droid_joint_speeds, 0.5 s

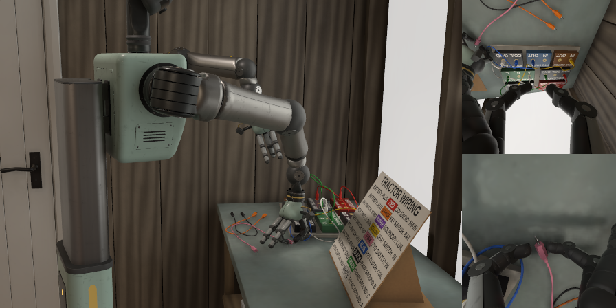R joints 79 -4 -120 53 -64 12 -35, 552 -4 1, -9 -2 -100, -99 -13 10, 21, tips 0 -20 128, 23 102 129, 0 19 131, -23 102 130. L joints 106 43 -104 110 -73 -10 38, 593 200 272, 38 -3 -93, 43 89 15, 21, tips 0 20 145, 23 -103 129, 0 -18 147, -23 -101 131. Torso joints 860. Base. Camera -331 -1345 606, 43 88 -19, 90 -44 1

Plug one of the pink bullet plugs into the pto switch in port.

[0.00, 0.00, 0.00, 0.01, 0.00, 0.00, 0.00, 0.93, 0.000, 0.011, 0.000, 0.000, 0.000, 0.000, 0.000, -0.016, -0.001, 0.000, 0.000, 0.000, 0.00, 0.00, 0.00, 0.00, 0.00, 0.00, 0.00, 0.83, 0.000, 0.000, 0.000, 0.000, 0.000, 0.000, 0.000, 0.000, 0.000, 0.000, 0.000, 0.000, 0.000, 0.000, 0.000, 0.000]
